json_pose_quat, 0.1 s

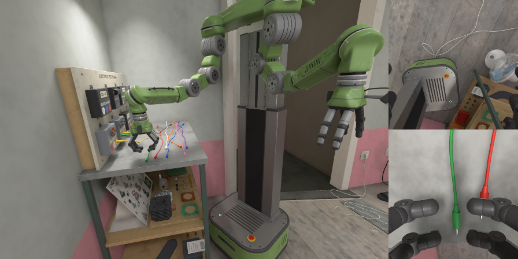R 600 -143 892, -1 0 -100, -83 56 0, 26, tips 18 -21 131, 18 21 131, -18 21 130, -18 -21 130. L 240 479 1000, 0 -1 -100, 99 -14 0, 126, tips 18 74 147, 18 -74 147, -18 -74 147, -18 74 147. Base. Camera 876 598 1199, -58 -76 -28, -78 62 -7
{"right": {"position": [0.600, -0.143, 0.892], "rotation": [0.004, 0.470, -0.883, 0.000], "gripper": 0.026, "thumb": [0.018, -0.021, 0.131], "index": [0.018, 0.021, 0.131], "middle": [-0.018, 0.021, 0.130], "ring": [-0.018, -0.021, 0.130]}, "left": {"position": [0.240, 0.479, 1.000], "rotation": [0.002, 0.756, 0.655, -0.002], "gripper": 0.126, "thumb": [0.018, 0.074, 0.147], "index": [0.018, -0.074, 0.147], "middle": [-0.018, -0.074, 0.147], "ring": [-0.018, 0.074, 0.147]}, "base": [0.000, 0.000, 0.000]}

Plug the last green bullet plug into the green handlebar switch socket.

{"right": {"position": [0.601, -0.144, 0.884], "rotation": [0.001, 0.493, -0.870, -0.002], "middle": [-0.018, 0.021, 0.131]}}
